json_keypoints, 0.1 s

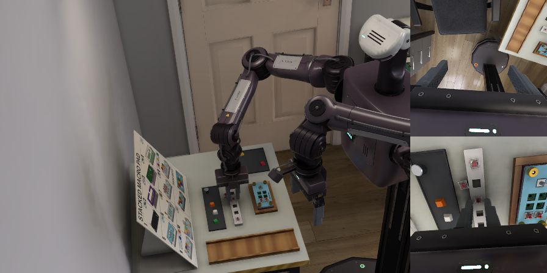R 441 -280 36, 0 0 -100, -97 22 0, 20. L 403 193 442, 0 0 -100, 0 -100 0, 110. Base. Camera 877 1077 1532, -20 -74 -65, -94 33 -9
{"right": {"points": [440.6, -280.2, 155.8, 460.7, -284.4, 35.9, 421.5, -275.4, 35.7]}, "left": {"points": [403.2, 192.6, 562.4, 403.0, 127.7, 442.3, 403.0, 257.7, 442.4]}, "base": [0.0, 0.0, 0.000]}

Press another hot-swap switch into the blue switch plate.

{"right": {"points": [441.0, -280.5, 151.3, 461.2, -284.7, 31.4, 422.0, -275.7, 31.2]}, "left": {"points": [403.0, 192.6, 562.4, 402.7, 127.6, 442.4, 402.7, 257.6, 442.5]}, "base": [0.1, 0.0, 0.000]}
